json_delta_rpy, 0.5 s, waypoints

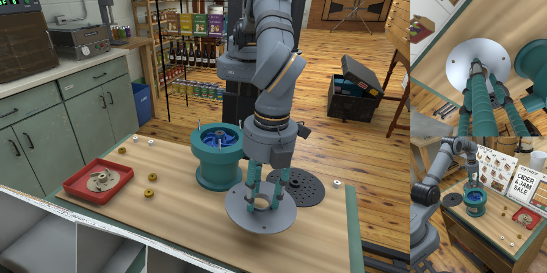R 655 208 911, 1 0 -100, 0 -100 0, 50. Base. Camera 1078 255 1334, -78 -34 -52, -38 92 -2

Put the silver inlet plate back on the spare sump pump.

{"arm": {"position": {"x": -17.2, "y": -19.0, "z": 122.6}, "rotation": {"roll": -0.1, "pitch": 0.3, "yaw": 0.0}, "grip": 0.32}, "base": {"forward": 0.1, "left": 0.0, "turn_left": 0.0}}
